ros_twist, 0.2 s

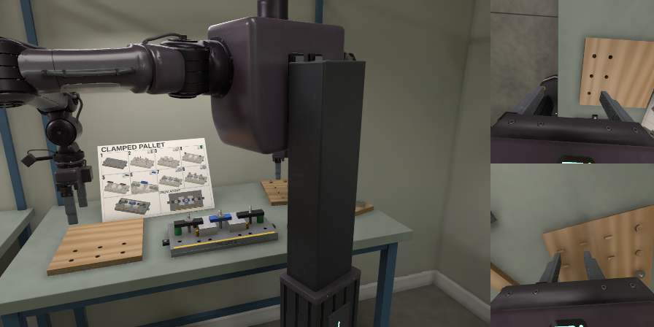R 419 -368 109, 0 0 -100, 75 -66 0, 40. L 346 410 195, 0 0 -100, 91 -40 0, 102. Base. Camera -537 547 525, 76 -59 -27, -62 -79 -2

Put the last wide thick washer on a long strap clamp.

right_twist: {linear: {x: 0.069, y: -0.227, z: -0.004}, angular: {x: 0.02, y: 0.01, z: -0.19}}
right_gripper: {position: 0.040}
left_twist: {linear: {x: 0.000, y: 0.000, z: 0.000}, angular: {x: 0.00, y: 0.00, z: 0.00}}
left_gripper: {position: 0.102}
cmd_vel: {linear: {x: 0.000, y: 0.000}, angular: {z: 0.00}}
